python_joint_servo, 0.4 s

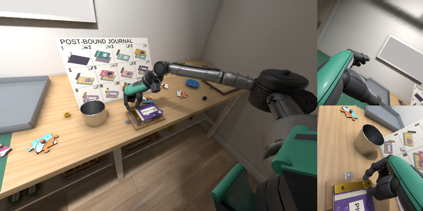R joints 108 69 -102 100 107 -49 -28, 553 -250 57, -2 0 -100, 61 79 -1, 0, tips 3 36 124, 26 57 125, 7 45 69, -10 42 62, -21 40 56. L joints -10 12 70 140 104 -57 26, 364 393 286, 69 -71 -14, -69 -60 -41, 96, tips 15 12 123, 21 -106 124, 4 -106 125, -13 -107 122, -28 -104 102. Torso joints 153. Base. Head -37 29. Camera 181 -54 439, 56 -52 -64, -58 -80 15
right.servo_j([1.882, 1.208, -1.775, 1.751, 1.871, -0.847, -0.496])
right.gripper.move(0.000)
right.move_thumb(0.003, 0.036, 0.124)
right.move_index(0.026, 0.057, 0.125)
right.move_middle(0.007, 0.045, 0.069)
right.move_ring(-0.010, 0.042, 0.062)
right.move_little(-0.021, 0.040, 0.056)
left.servo_j([-0.175, 0.211, 1.223, 2.450, 1.813, -0.987, 0.452])
left.gripper.move(0.096)
left.move_thumb(0.015, 0.012, 0.123)
left.move_index(0.021, -0.106, 0.124)
left.move_middle(0.004, -0.106, 0.125)
left.move_ring(-0.013, -0.107, 0.122)
left.move_little(-0.028, -0.104, 0.102)
torso.move(0.153)
base.move(0.000, 0.000, 0.000)
head.move(-0.640, 0.508)

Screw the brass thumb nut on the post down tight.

right.move_thumb(0.017, 0.046, 0.121)
right.move_index(0.019, 0.048, 0.120)
right.move_middle(0.007, 0.045, 0.068)
right.move_little(-0.021, 0.040, 0.055)
